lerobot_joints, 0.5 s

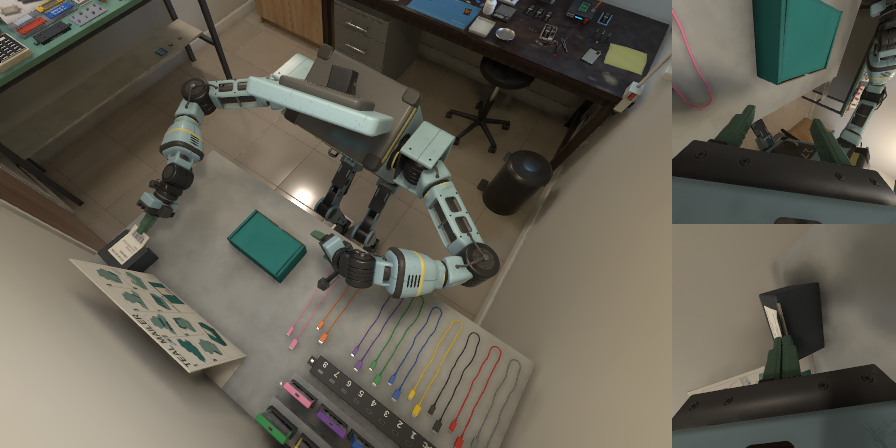R joints 120 56 -96 94 -153 41 -17, 736 -350 940, 92 -2 -40, -40 2 -92, 0. L joints 119 61 -77 113 -49 69 -145, 440 154 988, -16 -74 -65, -15 -63 76, 78. Torso joints 338. Base. Camera 702 416 1883, -34 -27 -90, -61 79 -1
{"right_j1.pos": 120.2, "right_j2.pos": 55.8, "right_j3.pos": -95.9, "right_j4.pos": 93.8, "right_j5.pos": -153.4, "right_j6.pos": 41.0, "right_j7.pos": -16.6, "right_grip.pos": 0, "left_j1.pos": 118.6, "left_j2.pos": 60.7, "left_j3.pos": -76.7, "left_j4.pos": 112.7, "left_j5.pos": -48.6, "left_j6.pos": 68.6, "left_j7.pos": -144.9, "left_grip.pos": 71, "t1.pos": 338.3, "forward.pos": 0.0, "left.pos": 0.0, "turn_left.pos": 0.0}

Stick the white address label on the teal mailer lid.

{"right_j1.pos": 128.5, "right_j2.pos": 56.5, "right_j3.pos": -95.1, "right_j4.pos": 103.8, "right_j5.pos": -144.7, "right_j6.pos": 52.6, "right_j7.pos": -19.4, "right_grip.pos": 0, "left_j1.pos": 118.4, "left_j2.pos": 60.7, "left_j3.pos": -76.9, "left_j4.pos": 112.6, "left_j5.pos": -48.7, "left_j6.pos": 68.4, "left_j7.pos": -145.1, "left_grip.pos": 71, "t1.pos": 340.1, "forward.pos": 0.0, "left.pos": 0.1, "turn_left.pos": 0.0}
